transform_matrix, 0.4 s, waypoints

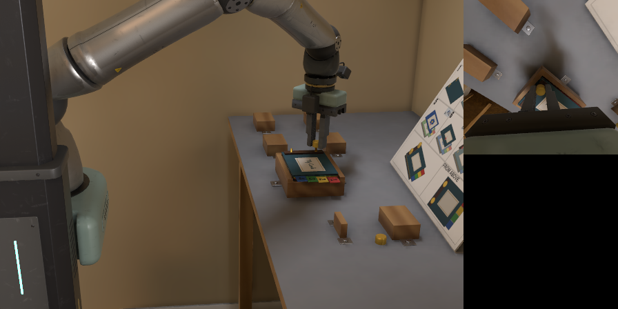R 265 -557 75, 0 0 -100, -72 -70 0, 18. Base. Camera -1010 -226 535, 93 -10 -35, -11 -99 0
matrix: 0.697 -0.718 -0.004 0.265 -0.718 -0.697 0.005 -0.557 -0.006 0.000 -1.000 0.075; gripper: 0.018
base: 0.000 0.000 0.000

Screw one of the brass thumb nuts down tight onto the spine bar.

matrix: 0.690 -0.724 -0.005 0.259 -0.724 -0.690 0.006 -0.551 -0.008 0.000 -1.000 0.089; gripper: 0.011
base: 0.000 0.001 0.000
